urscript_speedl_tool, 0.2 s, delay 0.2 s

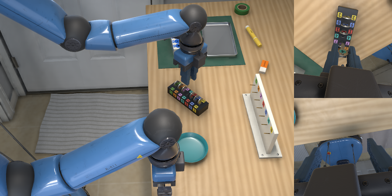R 7 771 398, 0 100 0, 2 0 -100, 94. L 98 793 768, 0 100 0, -75 0 -66, 21. Camera 905, -3 75 66, 100 4 0

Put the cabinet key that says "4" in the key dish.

speedl(in_tool([0.000, 0.000, 0.000, 0.00, 0.00, 0.00]), a=5) # right
rq_move(0) # right
speedl(in_tool([0.166, 0.158, 0.022, -0.03, 0.57, -0.01]), a=5) # left
rq_move(255) # left
